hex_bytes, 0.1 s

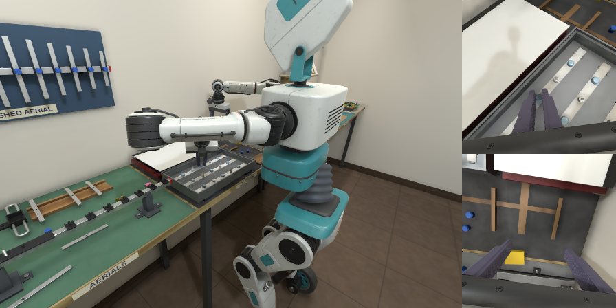R -49 418 1238, 7 99 8, -77 0 64, 110. L -123 464 885, -9 85 52, 98 0 18, 14. Base. Camera 1306, 1 42 91, 100 -3 0

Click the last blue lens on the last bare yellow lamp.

80080080080080080023C7E8800827800800800FF9800800800
